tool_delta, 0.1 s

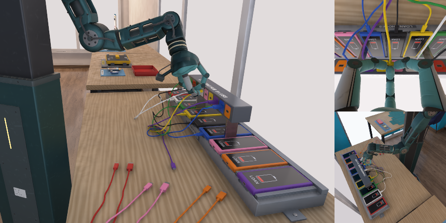R 120 248 835, 52 85 12, 21 -26 94, 6, tips 0 -16 137, 14 8 137, 2 -1 129. Base. Camera 412, 2 36 93, 100 -4 0

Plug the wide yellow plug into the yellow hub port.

R503498507498498500494t500510492i485493487m499501504 B500500500
